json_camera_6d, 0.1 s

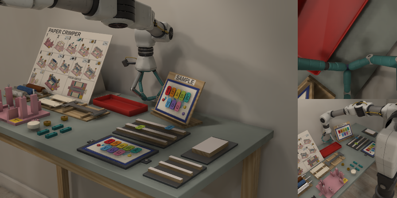R -11 25 1642, 0 96 29, 64 -23 74, 5, tips 0 -8 166, 8 5 167, -8 5 167. Base. Camera 510, 0 -96 -29
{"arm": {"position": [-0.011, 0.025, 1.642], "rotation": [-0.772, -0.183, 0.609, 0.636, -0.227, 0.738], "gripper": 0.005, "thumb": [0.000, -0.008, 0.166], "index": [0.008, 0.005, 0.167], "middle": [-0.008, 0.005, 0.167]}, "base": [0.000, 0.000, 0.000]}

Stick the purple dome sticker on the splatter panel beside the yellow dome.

{"arm": {"position": [-0.047, 0.008, 1.604], "rotation": [-0.749, -0.198, 0.632, 0.662, -0.214, 0.718], "gripper": 0.000, "thumb": [0.000, 0.003, 0.159], "index": [-0.010, -0.003, 0.155], "middle": [0.009, -0.003, 0.155]}, "base": [0.000, 0.000, 0.000]}
